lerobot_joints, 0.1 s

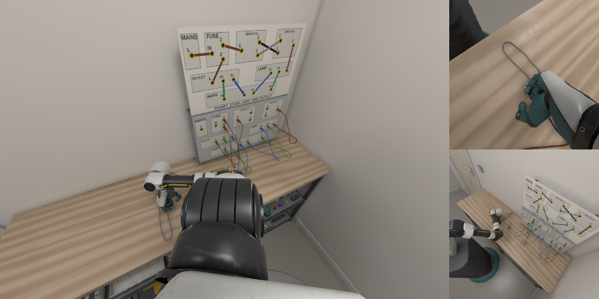R joints -6 42 95 54 -87 -41, 284 -436 22, -44 -24 -87, 57 67 -47, 11, tips 17 28 106, 18 65 108, 7 43 74, -10 40 66, -21 39 60. Torso joints 462. Base. Head -84 43. Camera -2 -89 750, 8 -73 -68, -99 -10 0
{"j1.pos": -6.0, "j2.pos": 42.3, "j3.pos": 95.1, "j4.pos": 54.2, "j5.pos": -87.4, "j6.pos": -41.2, "grip.pos": 11, "thumb_x.pos": 17.4, "thumb_y.pos": 28.5, "thumb_z.pos": 106.4, "index_x.pos": 17.5, "index_y.pos": 65.5, "index_z.pos": 107.6, "middle_x.pos": 6.5, "middle_y.pos": 43.3, "middle_z.pos": 74.3, "ring_x.pos": -9.9, "ring_y.pos": 40.2, "ring_z.pos": 66.3, "little_x.pos": -21.2, "little_y.pos": 39.4, "little_z.pos": 59.9, "t1.pos": 462.2, "forward.pos": 0.0, "left.pos": 0.0, "turn_left.pos": 0.0, "pan.pos": -84.0, "tilt.pos": 42.6}

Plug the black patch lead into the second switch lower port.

{"j1.pos": -5.3, "j2.pos": 40.8, "j3.pos": 93.3, "j4.pos": 52.9, "j5.pos": -87.0, "j6.pos": -42.8, "grip.pos": 11, "thumb_x.pos": 17.5, "thumb_y.pos": 28.0, "thumb_z.pos": 106.7, "index_x.pos": 17.3, "index_y.pos": 65.2, "index_z.pos": 108.1, "middle_x.pos": 6.5, "middle_y.pos": 43.2, "middle_z.pos": 74.3, "ring_x.pos": -9.9, "ring_y.pos": 40.2, "ring_z.pos": 66.3, "little_x.pos": -20.9, "little_y.pos": 39.4, "little_z.pos": 60.0, "t1.pos": 462.2, "forward.pos": 0.0, "left.pos": 0.0, "turn_left.pos": 0.0, "pan.pos": -84.0, "tilt.pos": 42.6}
